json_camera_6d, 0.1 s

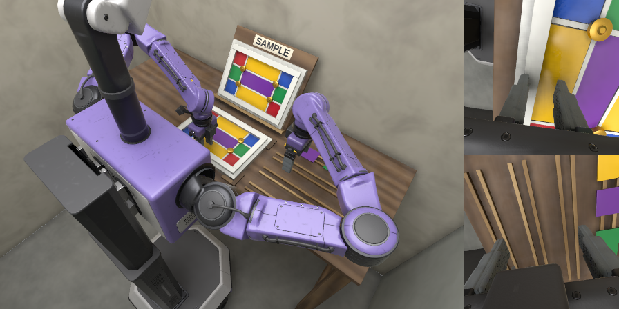R 201 10 867, 0 62 79, 63 -61 48, 94. L -100 -37 1013, -1 62 78, 63 -61 48, 34. Base. Camera 819, 0 -62 -79
{"right": {"position": [0.201, 0.010, 0.867], "rotation": [-0.774, -0.501, 0.388, 0.634, -0.609, 0.478], "gripper": 0.094}, "left": {"position": [-0.100, -0.037, 1.013], "rotation": [-0.774, -0.499, 0.389, 0.633, -0.606, 0.483], "gripper": 0.034}, "base": [0.000, 0.000, 0.000]}

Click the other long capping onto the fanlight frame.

{"right": {"position": [0.201, 0.010, 0.867], "rotation": [-0.774, -0.501, 0.388, 0.634, -0.608, 0.478], "gripper": 0.094}, "left": {"position": [-0.096, -0.033, 1.026], "rotation": [-0.775, -0.499, 0.388, 0.632, -0.606, 0.483], "gripper": 0.034}, "base": [0.000, 0.000, 0.000]}
